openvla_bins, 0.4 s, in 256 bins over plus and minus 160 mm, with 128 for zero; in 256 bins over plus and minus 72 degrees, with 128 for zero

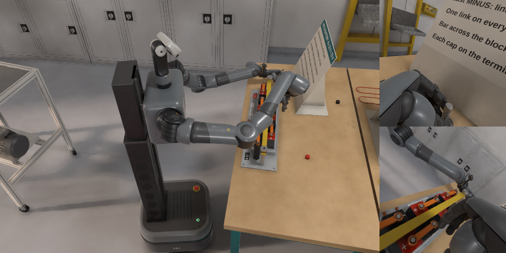R 457 -108 1602, 7 73 69, -17 -67 72, 50, tips 16 13 123, 27 80 125, 6 80 124, -13 40 66. L 576 -265 1974, 61 79 -6, -71 51 -48, 7, tips 17 -34 123, 25 -59 124, 6 -57 125, -13 -40 60. Base. Camera 1229, -7 -73 -68

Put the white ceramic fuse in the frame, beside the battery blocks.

128 128 128 128 128 128 133 128 128 128 128 128 128 128 128 128 128 128 128 125 92 129 136 103 116 0 128 128 128 128 128 128 128 128 128 128 127 126 128 128 128
